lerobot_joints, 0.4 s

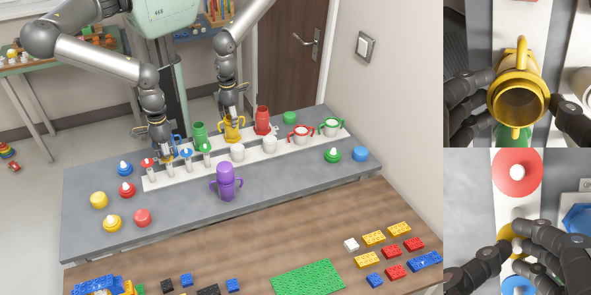R joints 101 51 -125 111 -63 -3 -15, 461 -294 124, -1 0 -100, -96 30 0, 8, tips 0 -13 144, 23 4 145, 0 12 147, -23 0 145. L joints 93 8 -115 100 -66 -2 -20, 449 4 112, 1 1 -100, 93 -35 1, 56, tips 0 38 145, 23 -29 146, 0 -35 147, -23 -27 146. Torso joints 824. Base. Camera 1294 -616 933, -61 41 -68, 61 79 -7
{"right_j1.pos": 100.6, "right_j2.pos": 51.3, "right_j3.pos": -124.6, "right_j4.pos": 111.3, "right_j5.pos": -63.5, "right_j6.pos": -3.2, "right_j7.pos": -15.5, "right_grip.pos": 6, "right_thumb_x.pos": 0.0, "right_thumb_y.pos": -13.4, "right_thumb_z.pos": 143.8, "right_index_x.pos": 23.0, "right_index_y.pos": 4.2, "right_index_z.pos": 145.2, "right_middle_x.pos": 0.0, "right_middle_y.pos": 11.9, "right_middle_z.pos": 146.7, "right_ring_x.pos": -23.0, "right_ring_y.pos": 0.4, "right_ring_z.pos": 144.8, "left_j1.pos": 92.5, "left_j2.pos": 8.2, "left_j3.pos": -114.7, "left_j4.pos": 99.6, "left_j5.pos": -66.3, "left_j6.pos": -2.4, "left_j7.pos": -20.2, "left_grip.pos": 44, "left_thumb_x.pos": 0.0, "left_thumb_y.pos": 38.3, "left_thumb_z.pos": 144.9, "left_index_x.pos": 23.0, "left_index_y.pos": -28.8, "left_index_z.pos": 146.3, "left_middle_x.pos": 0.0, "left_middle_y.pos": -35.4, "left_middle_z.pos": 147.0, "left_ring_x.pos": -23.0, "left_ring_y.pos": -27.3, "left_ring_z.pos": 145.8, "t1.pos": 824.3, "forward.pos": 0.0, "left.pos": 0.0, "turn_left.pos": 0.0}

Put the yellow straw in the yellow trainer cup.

{"right_j1.pos": 100.6, "right_j2.pos": 51.3, "right_j3.pos": -124.6, "right_j4.pos": 111.3, "right_j5.pos": -63.5, "right_j6.pos": -3.2, "right_j7.pos": -15.5, "right_grip.pos": 0, "right_thumb_x.pos": 0.0, "right_thumb_y.pos": -8.7, "right_thumb_z.pos": 141.9, "right_index_x.pos": 23.0, "right_index_y.pos": 4.5, "right_index_z.pos": 144.9, "right_middle_x.pos": 0.0, "right_middle_y.pos": 4.8, "right_middle_z.pos": 144.5, "right_ring_x.pos": -23.0, "right_ring_y.pos": 0.7, "right_ring_z.pos": 144.6, "left_j1.pos": 91.4, "left_j2.pos": 8.0, "left_j3.pos": -115.4, "left_j4.pos": 98.7, "left_j5.pos": -65.5, "left_j6.pos": -3.2, "left_j7.pos": -20.8, "left_grip.pos": 33, "left_thumb_x.pos": 0.0, "left_thumb_y.pos": 30.1, "left_thumb_z.pos": 143.2, "left_index_x.pos": 23.0, "left_index_y.pos": -25.8, "left_index_z.pos": 145.5, "left_middle_x.pos": 0.0, "left_middle_y.pos": -25.7, "left_middle_z.pos": 145.9, "left_ring_x.pos": -23.0, "left_ring_y.pos": -25.7, "left_ring_z.pos": 145.4, "t1.pos": 824.3, "forward.pos": 0.0, "left.pos": 0.0, "turn_left.pos": 0.0}
